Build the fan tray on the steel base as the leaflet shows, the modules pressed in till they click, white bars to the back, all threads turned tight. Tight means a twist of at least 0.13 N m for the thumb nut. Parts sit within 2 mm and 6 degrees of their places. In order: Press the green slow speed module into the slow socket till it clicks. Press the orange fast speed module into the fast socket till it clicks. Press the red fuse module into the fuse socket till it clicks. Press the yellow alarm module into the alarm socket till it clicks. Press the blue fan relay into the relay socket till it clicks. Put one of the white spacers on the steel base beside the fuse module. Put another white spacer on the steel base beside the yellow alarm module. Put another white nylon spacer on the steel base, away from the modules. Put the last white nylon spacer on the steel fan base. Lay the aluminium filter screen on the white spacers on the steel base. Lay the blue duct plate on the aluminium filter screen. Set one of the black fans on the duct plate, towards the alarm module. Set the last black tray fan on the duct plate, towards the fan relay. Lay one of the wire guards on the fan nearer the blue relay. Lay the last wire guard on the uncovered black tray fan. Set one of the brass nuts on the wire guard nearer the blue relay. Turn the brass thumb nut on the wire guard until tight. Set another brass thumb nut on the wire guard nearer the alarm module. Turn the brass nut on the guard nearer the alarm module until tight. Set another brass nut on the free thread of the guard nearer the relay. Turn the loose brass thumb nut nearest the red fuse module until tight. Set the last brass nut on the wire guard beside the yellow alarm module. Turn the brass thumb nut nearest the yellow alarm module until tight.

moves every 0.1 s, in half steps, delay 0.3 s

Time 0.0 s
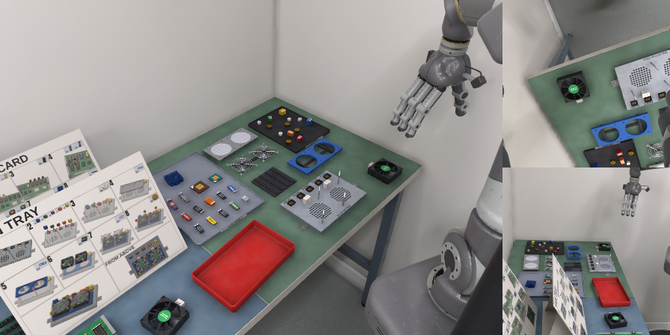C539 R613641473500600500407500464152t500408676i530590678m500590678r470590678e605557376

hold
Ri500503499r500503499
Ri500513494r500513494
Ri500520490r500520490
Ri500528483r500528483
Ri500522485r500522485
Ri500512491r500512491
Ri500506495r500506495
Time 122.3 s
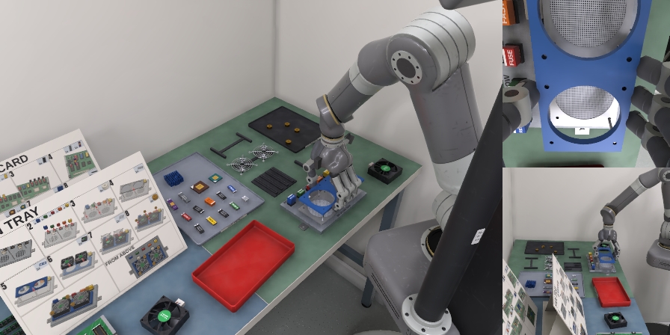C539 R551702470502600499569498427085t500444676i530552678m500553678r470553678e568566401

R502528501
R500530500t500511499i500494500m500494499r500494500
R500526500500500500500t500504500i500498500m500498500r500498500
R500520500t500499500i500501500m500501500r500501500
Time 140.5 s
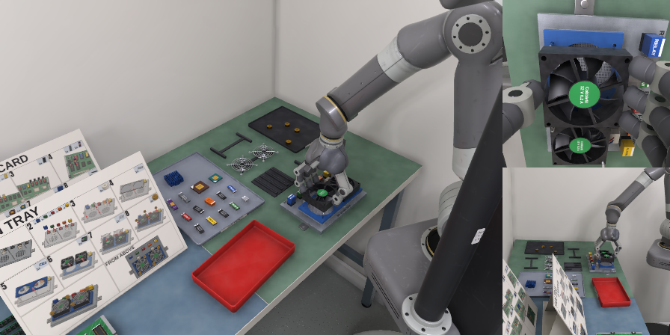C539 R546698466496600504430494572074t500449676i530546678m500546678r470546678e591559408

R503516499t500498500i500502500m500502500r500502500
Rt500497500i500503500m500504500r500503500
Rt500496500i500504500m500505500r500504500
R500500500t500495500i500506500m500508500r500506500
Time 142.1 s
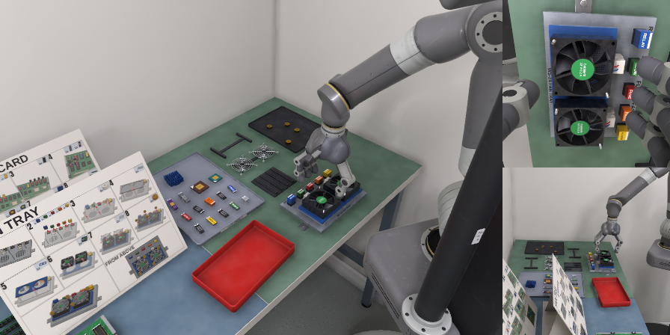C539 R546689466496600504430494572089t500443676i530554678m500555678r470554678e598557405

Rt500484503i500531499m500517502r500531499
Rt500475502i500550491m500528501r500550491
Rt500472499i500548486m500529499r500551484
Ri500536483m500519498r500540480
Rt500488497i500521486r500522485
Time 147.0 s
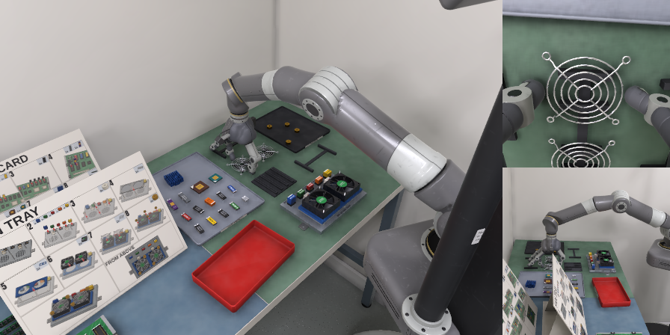C539 R486716525500600501432499573077t500448676i530623658m500548678r470625656e540611449

Rt500507500i500494505m500490502r500493506
Ri500491507m500489500r500493506
R500500500t500509500i500491507m500489496r500492506
R500492500i500492506r500492506
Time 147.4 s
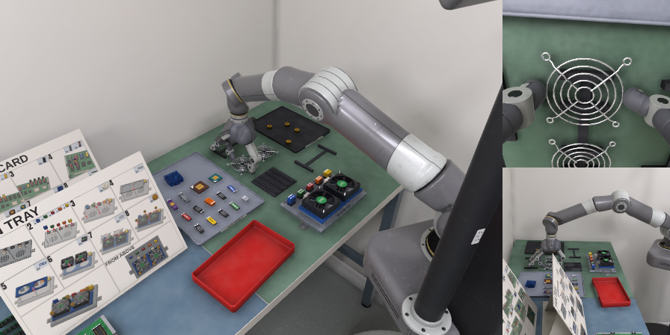C539 R486716525500600500432500573073t500449675i530623659m500545674r470625657e540612449

R500482500i500492505r500492506e500492491
R507472494i500492505r500492505e502480486
R516466485i500494504r500492505e508464482
R531462472i500493504r500492505e517446473
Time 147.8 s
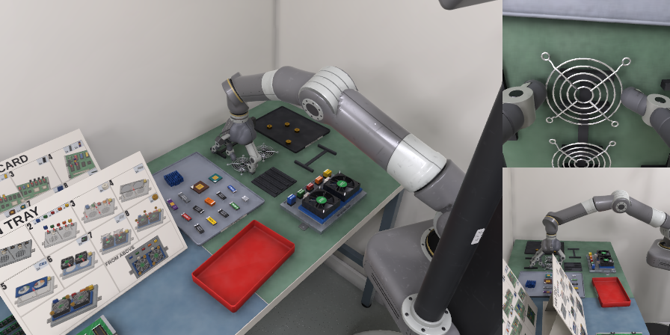C539 R486716525500600500432500573071t500450676i530613667m500544675r470615665e540611449

R544464459i500495503r500492505e524434463
R555466444e531426453
R565466437i500498501r500497501e538422447
R572470432e545424446
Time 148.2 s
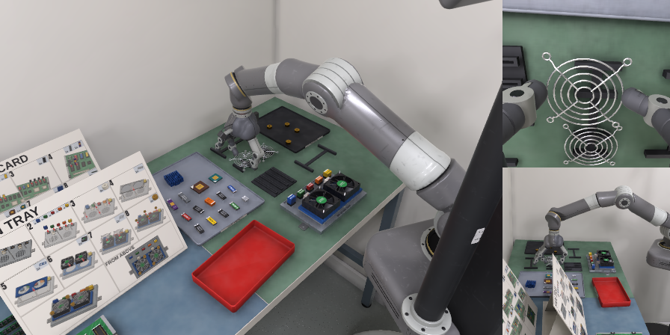C539 R490709521499600501432499573071t500450676i530604672m500544674r470605671e542603444

R576472427498498499500r500499500e551428447
R577476426i500499500r500497501
R577478426i500498500r500496502
R579480426
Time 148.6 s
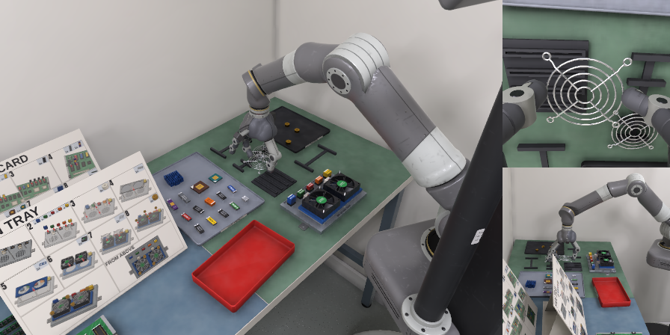C539 R502702510499600501432498573071t500450676i530601674m500544674r470599675e550586433

R579484426i500496501r500497501
R579486426
R577490426499498497500
R576494427
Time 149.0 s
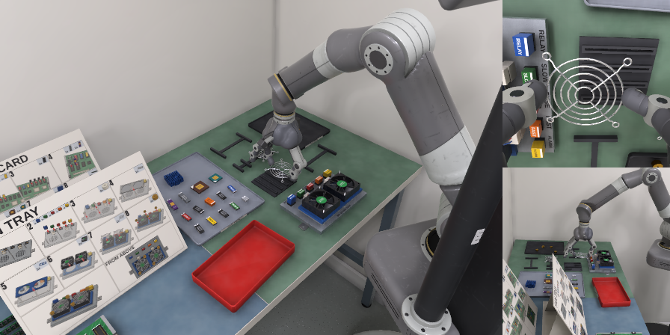C539 R519697493498600501431498572071t500450676i530598675m500544674r470596676e565571421

R571500434
R552510449
R532516469
R516512485
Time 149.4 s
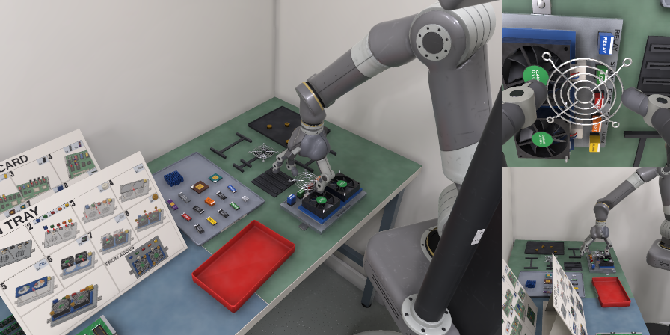C539 R538695474498600501431498572071t500450676i530595676m500544674r470594676e582562411

hold
hold
hold
R497512501497498496500
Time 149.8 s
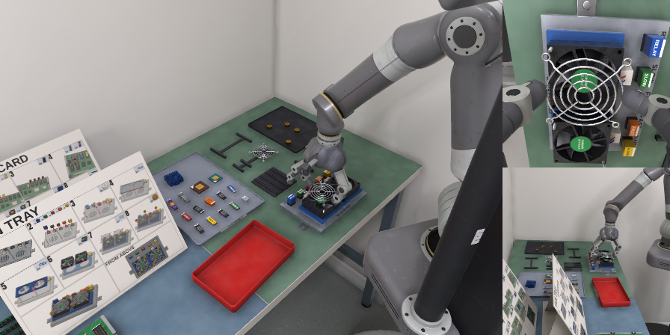C539 R546697466499600501430498572071t500450676i530595676m500544674r470594676e589559408

R496522503496498494500
R496520503
R500510500498500499500
R503504499
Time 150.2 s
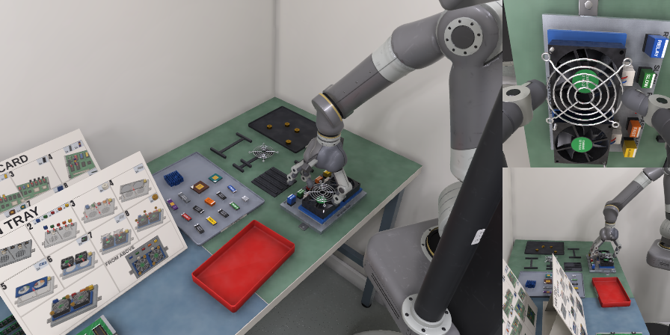C539 R546698466500600500430500571071t500450676i530595676m500544674r470594676e587560409

R500504500
R497506501
R500506500
R500504500
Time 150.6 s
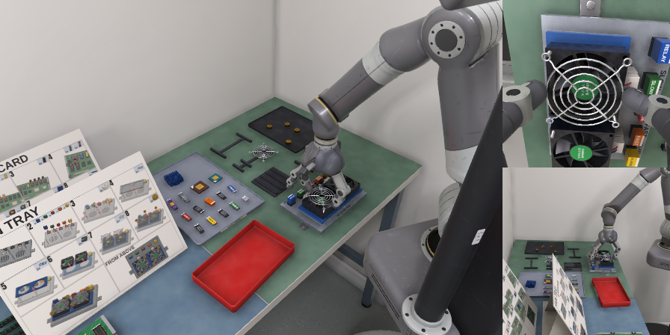C539 R546701466502600498430503571071t500450676i530595676m500544674r470594676e583561411

R500504500
hold
hold
R500506500t500506499m500492499
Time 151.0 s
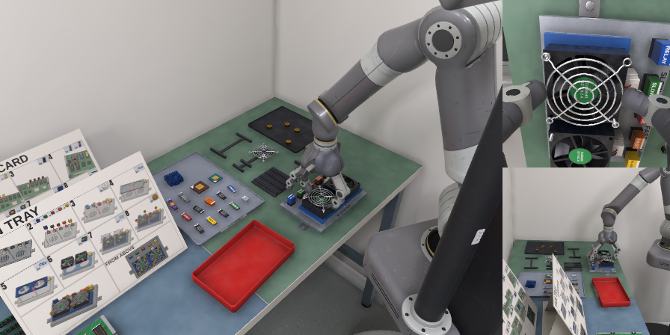C539 R546702466502600498430503571071t500450676i530595676m500544674r470594676e582562411

R500510500t500502500m500497500
Rt500499500m500501501
Rm500501502
hold
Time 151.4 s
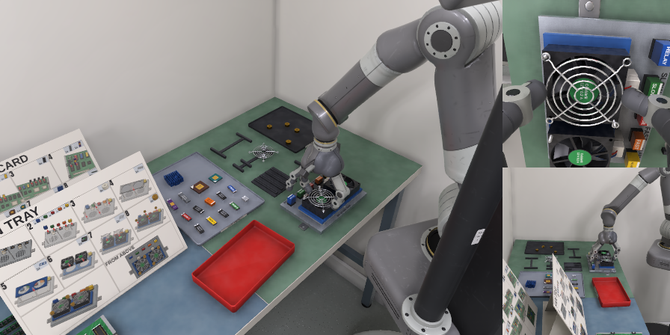C539 R546703466502600498430503571071t500450676i530595676m500544674r470594676e582562411

R500498500t500484500i500530481m500496500r500531481
R501478503t500488500i500527484m500491498r500528483
R498456510t500492500i500514491m500494500r500515491
R488446536t500499500i500494504m500500503r500495503e508496493
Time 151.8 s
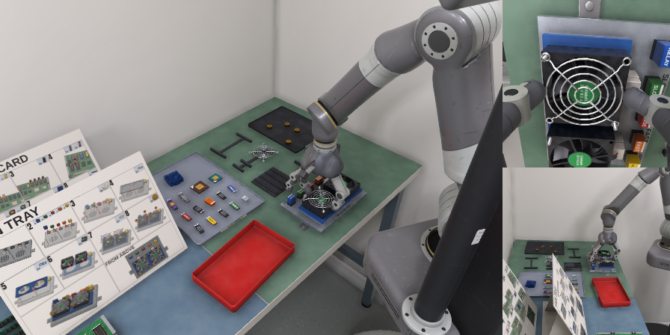C539 R546704466502600498430503571075t500448676i530595676m500546675r470594676e581562412

R477452562500502500500t500502500i500492506m500502503
R480476548t500500499i500509493m500512502r500509493
Rt500506499
R502500501502500501500t500506500
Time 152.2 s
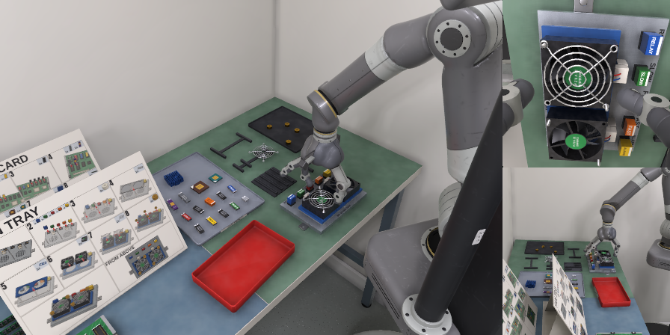C539 R545697468502600499430502571079t500437676i530617663m500540675r470618663e585561410

Rt500507500
R500500500t500502500i500500499m500496500r500499500
R497496505t500502500i500501499m500501500r500500499
R490484517r500501499
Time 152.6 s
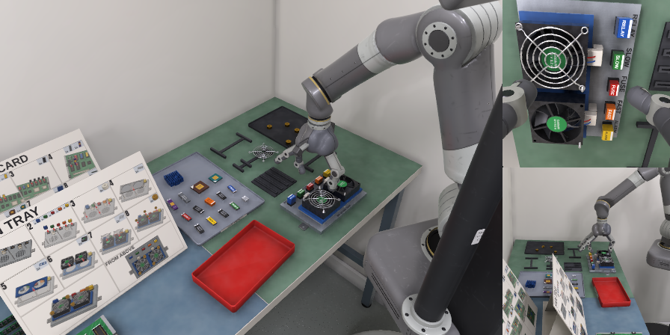C539 R542692476502600499430502572087t500441676i530623658m500551678r470624658e582562411

R480478537
R467486562500502500500t500501500
R454498580
R449508591
